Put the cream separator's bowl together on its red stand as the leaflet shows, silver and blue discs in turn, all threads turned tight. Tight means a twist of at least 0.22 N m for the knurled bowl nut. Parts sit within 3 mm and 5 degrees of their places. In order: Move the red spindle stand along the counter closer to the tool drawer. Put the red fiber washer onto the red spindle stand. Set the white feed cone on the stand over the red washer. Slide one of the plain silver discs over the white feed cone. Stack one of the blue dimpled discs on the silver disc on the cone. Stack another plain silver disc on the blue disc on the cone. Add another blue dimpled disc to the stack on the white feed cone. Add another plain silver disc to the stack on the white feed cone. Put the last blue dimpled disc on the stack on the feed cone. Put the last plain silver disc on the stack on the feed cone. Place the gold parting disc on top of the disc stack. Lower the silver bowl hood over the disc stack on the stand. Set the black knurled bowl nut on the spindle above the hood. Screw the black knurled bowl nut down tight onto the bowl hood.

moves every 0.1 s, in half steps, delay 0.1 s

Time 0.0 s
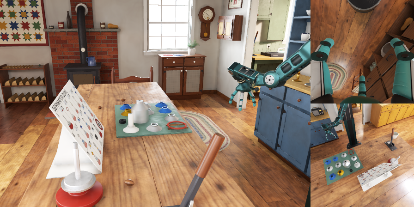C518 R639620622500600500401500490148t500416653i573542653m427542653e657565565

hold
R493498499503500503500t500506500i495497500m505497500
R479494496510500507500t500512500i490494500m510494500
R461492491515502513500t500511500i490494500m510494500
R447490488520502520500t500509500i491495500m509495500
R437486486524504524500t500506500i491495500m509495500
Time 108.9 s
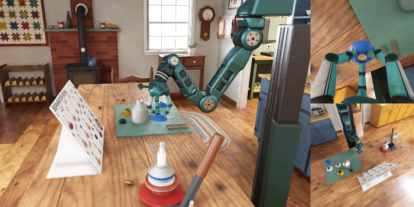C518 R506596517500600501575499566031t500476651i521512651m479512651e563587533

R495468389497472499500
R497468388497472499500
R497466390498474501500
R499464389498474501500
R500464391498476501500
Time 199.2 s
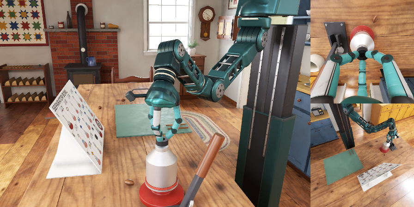C518 R506575418500600501528499596020t500481654i516509653m484509653e551554472

R500498500498396501500
R499500498499396498500
R497500499499404498500
R499498498499416498500
R500500500500430500500
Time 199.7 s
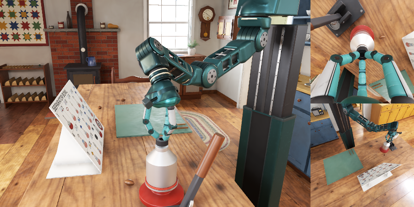C518 R506575418500600500440500580017t500483653i514508653m485508653e543540472

R502508499498456501500
R500516500500492500500
R498512501500536500500
R498512501500568500500
R498512501500588500500
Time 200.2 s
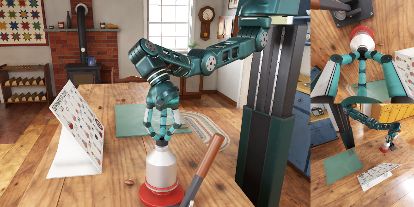C518 R506576418500600500423500564016t500483652i514508652m486508652e542533470

R498512501502600499500t500501500
R498512501502606499500
R500510500500606500500
R500510500500606500500
R498510501500608500500
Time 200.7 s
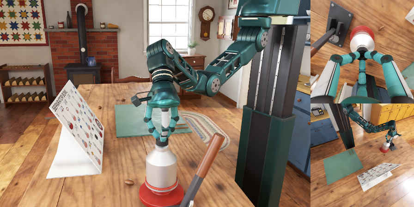C518 R506576418500600500498500600015t500484652i514508652m486508652e548552473

R498504501500582500500
R500496500500542500500i501501501
R499494498
R497494499t500499500
hold
